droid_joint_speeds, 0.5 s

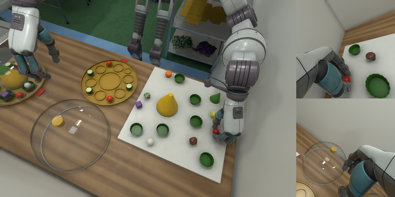R joints 89 28 -55 95 -140 88 -134, 840 -54 237, 0 0 -100, 100 9 0, 48, tips 21 24 153, 34 92 155, 9 92 154. L joints 46 48 -10 90 29 -72 35, 763 573 33, 0 -1 -100, -89 -46 0, 17, tips 22 -39 153, 34 -77 155, 9 -76 155. Torso joints 464. Base. Camera 1049 360 624, -47 -15 -87, -35 94 3

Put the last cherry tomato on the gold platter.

[0.00, 0.00, 0.00, 0.00, 0.00, 0.00, 0.00, 0.59, 0.000, 0.000, 0.000, 0.000, 0.000, 0.000, 0.000, 0.000, 0.000, -0.03, 0.03, 0.02, 0.19, 0.00, -0.14, 0.08, 0.99, 0.000, 0.000, 0.000, 0.000, 0.000, 0.000, 0.000, 0.000, 0.000, 0.000, 0.000, 0.000, 0.000]
